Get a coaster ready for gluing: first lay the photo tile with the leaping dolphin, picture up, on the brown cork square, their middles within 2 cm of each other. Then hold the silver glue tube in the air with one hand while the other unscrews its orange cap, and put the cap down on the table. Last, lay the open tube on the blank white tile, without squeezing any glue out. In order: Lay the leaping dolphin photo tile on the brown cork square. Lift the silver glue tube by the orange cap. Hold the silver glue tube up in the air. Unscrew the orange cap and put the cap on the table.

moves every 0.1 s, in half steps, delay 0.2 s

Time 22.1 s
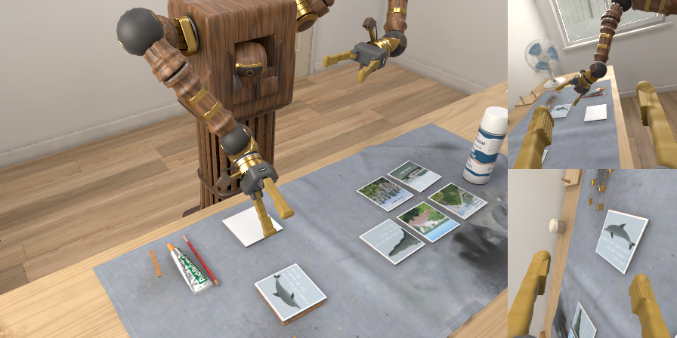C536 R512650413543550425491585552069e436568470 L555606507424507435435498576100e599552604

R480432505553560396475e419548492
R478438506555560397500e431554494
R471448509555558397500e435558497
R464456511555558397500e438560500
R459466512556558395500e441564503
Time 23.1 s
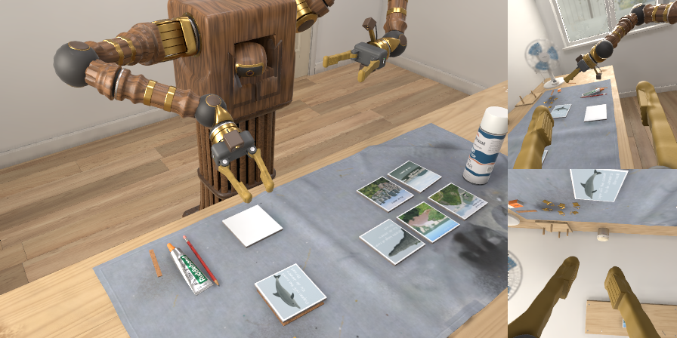C536 R500634416549545425587466536034e400588473 L555606507424507435435498576100e599553604

R431520518562552397500
R426526519564552397500
R421536522564550397500
R417544523566550396500
R411556523566548396500
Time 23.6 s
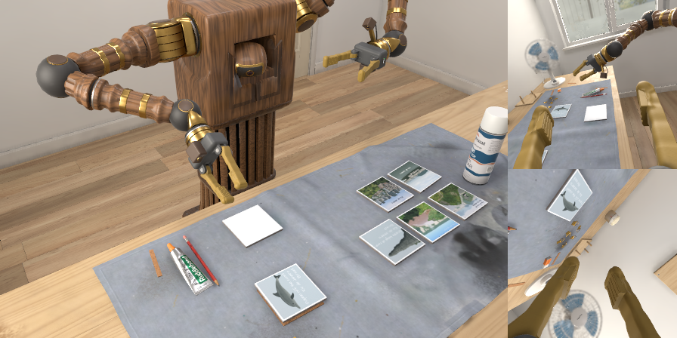C536 R487638420552541425543412482034e385598481 L555606507424507435435498576100e599553604

R406562526567548398500
R406568526564546402500
R408570526563542405500
R413572524557538414500
R417570523552532423500
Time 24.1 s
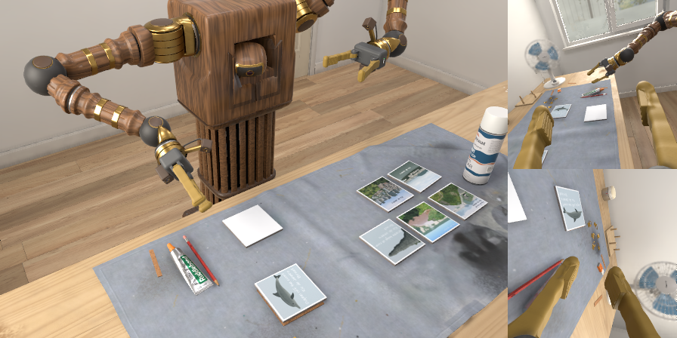C536 R469650424555538426469426440034e371602495 L555606507424507435435498576100e599553604

R419570521548530430500
R421570522547528434500
R421570522547528434500
R426566521544526437500
R446548516531518455500
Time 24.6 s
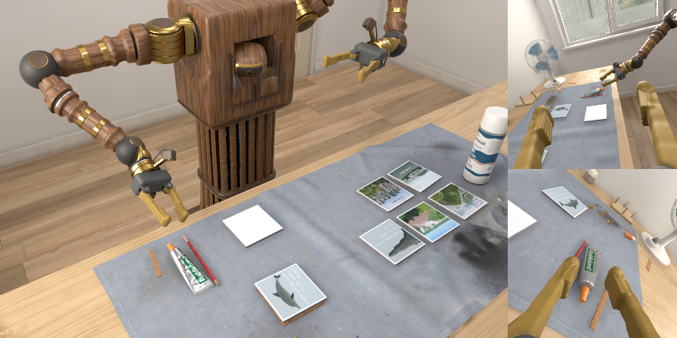C536 R453664428557535426429476434034e365602503 L555606507424507435435498576100e599553604

R470526510518510474500
hold
hold
hold
hold
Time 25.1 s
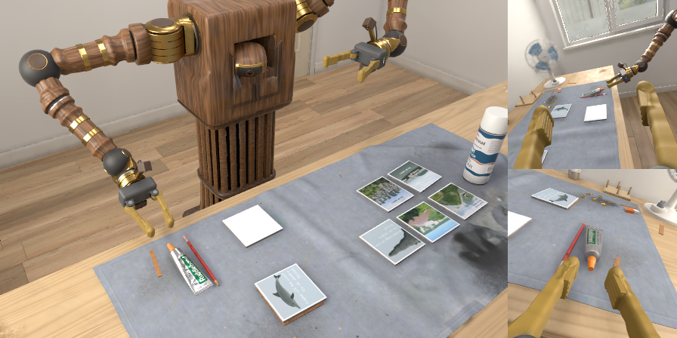C536 R446671429558534426422500438034e364603505 L555606507424507435435498576100e599553604

R510514486500502500500
R521530470
R528538460
R528536460500502500500
R526522466
R523514471
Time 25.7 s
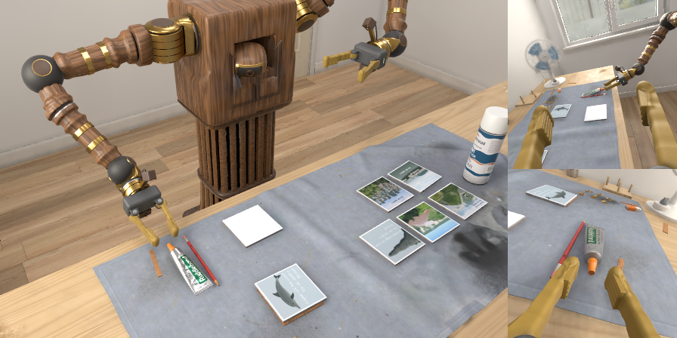C536 R450676424558534426421500439034e370604496 L555606507424507435435498576100e599553604

R514506479
hold
hold
hold
hold
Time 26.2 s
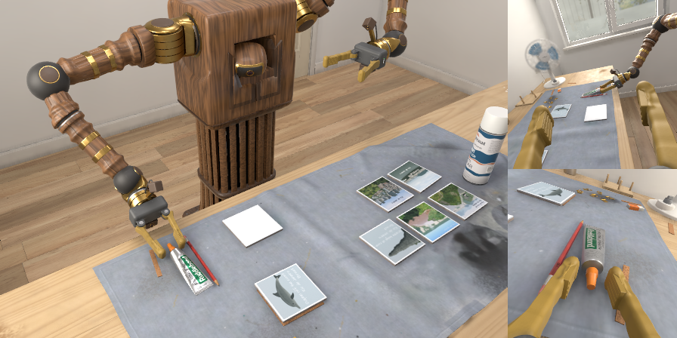C536 R453678420557534425421500439034e375605491 L555606507424507435435498576100e599553604

R499498504500500500466
hold
hold
hold
hold
hold
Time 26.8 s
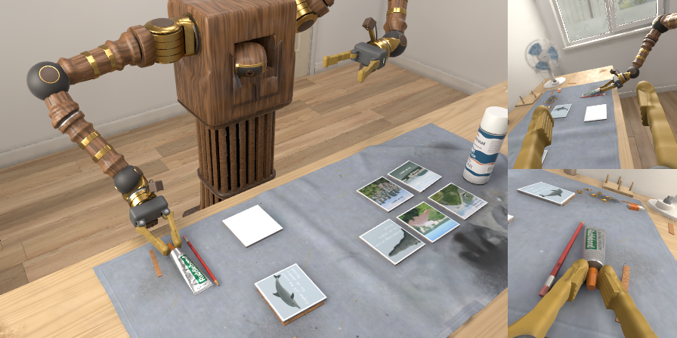C536 R454677420557534425421500439012e375605491 L555606507424507435435498576100e599553604

R497494503
R491468510
R487436517
R481410524
R480404526500500500500e461490550
R486428519e480490528
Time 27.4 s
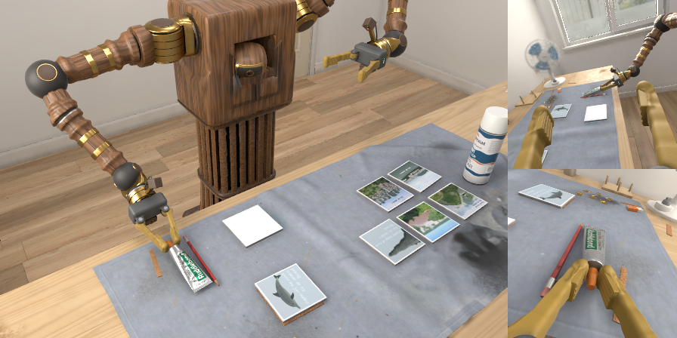C536 R452672421557534425420500439012e369604498 L555606507424507435435498576100e599553604

R492458512
hold
hold
hold
hold
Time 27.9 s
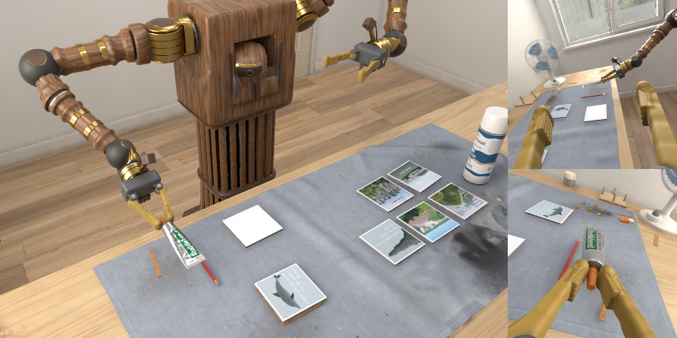C536 R451661424557535425420500439012e365602505 L555606507424507435435498576100e599552603

hold
R498500501
R496500501
hold
R496500501
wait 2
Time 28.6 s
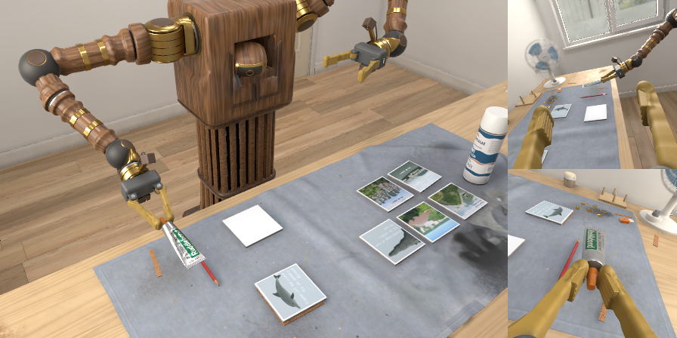C536 R450661424557534425420500439012e365602505 L555606507424507435435498576100e599552603

hold
R527494522492486498500 L496510499501500490460
R557490543486474498500 L491522495500502479460
R581486560482462497500 L488532491500502469460
R588486566480458497500 L488536491501502467500
R590484566480456497500 L488536491501500465500
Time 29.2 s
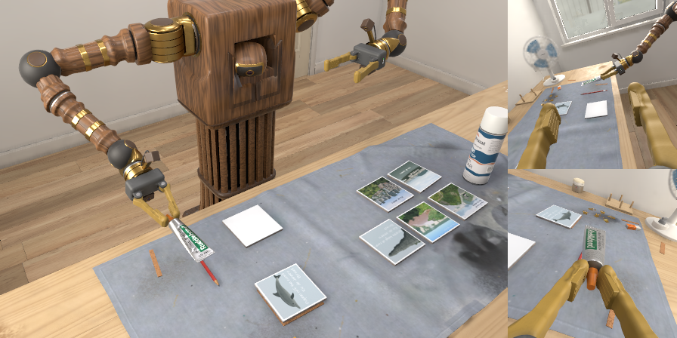C536 R457660428565530430427497431012e365603503 L554609506424513436436503576063e598551602

R591484569480454497500 L488536491501500465500
R591484569480456497500 L488534491501502465500
R589486568480456497500 L489534489501502465500
R589484568481456495500 L489534489501502465500
R589484568480456497500 L489536489501500465500
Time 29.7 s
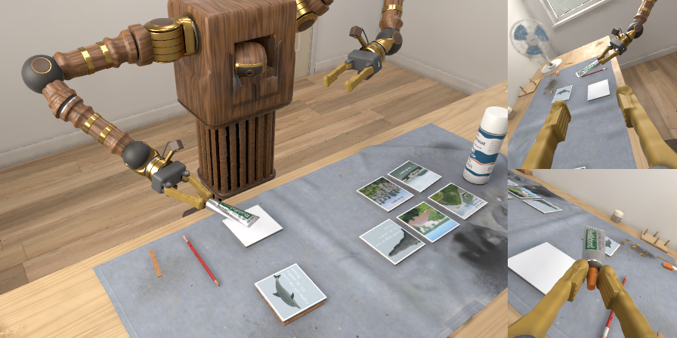C536 R476657441584520449451487414012e370603496 L552616503429532437439517577058e594547597

R589484568482456497500e564508433 L488536491503500468500
R589484568480456497500 L488536491503502468500
R589486570480456497500 L488534491501502467500
R589486570480456497500 L489534489501502465500
R589484570480456497500 L489536489501500465500
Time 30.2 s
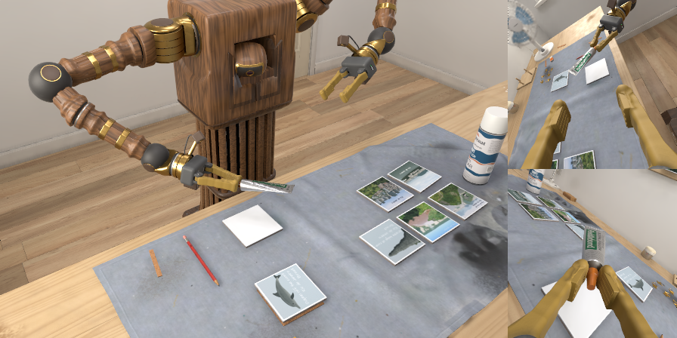C536 R494655454596513475478476405012e379604486 L550624501438548438446530578058e590544592

R587484569480456497500 L488536491501500465500
R587486569480456497500 L488536491501502465500
R586488571480456497500e605492435 L488536491501502465500
R587486569480456497500 L488536491501502467500
R587486569480456497500e629476440 L488536491501500467500
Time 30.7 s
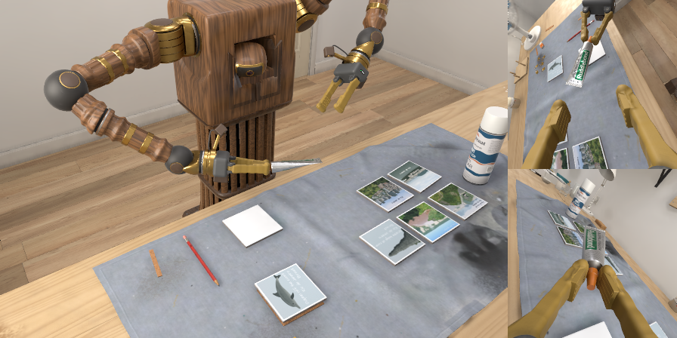C536 R512652468600509504507463407012e394603475 L548631498450562440455541579058e586543587

R587486569480458497500e644462444 L488538491503500468500
R581486568482460497500e654450451 L489536493503500468500
R557490549486472498500 L488528497502502478500
R530494527492484500500
L495508505499500496500
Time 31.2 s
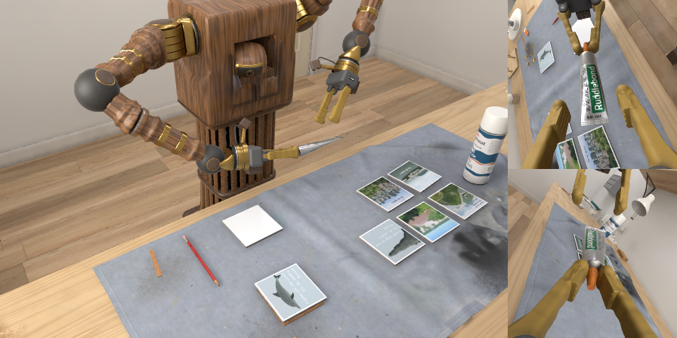C536 R529650481595508531531451418012e416596466 L546638495465573441466549581058e586546582

hold
R497498503
hold
hold
hold
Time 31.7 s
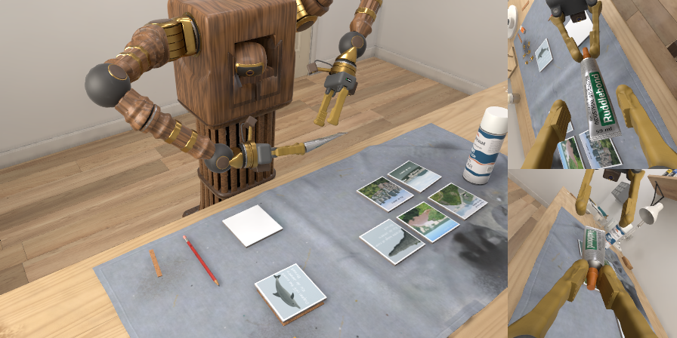C536 R530650482594509533533450420012e419595466 L546639495466573441467550580058e588547581

hold
L494504507
R499498504
hold
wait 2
L484522489
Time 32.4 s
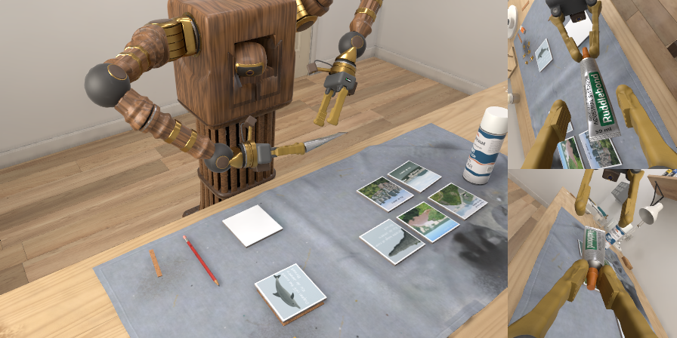C536 R530649482594509533533450420012e419595466 L546639495466573441467550580058e588547582

L474542474
L468556464
L469556462499500502500
L473546472
L479536480
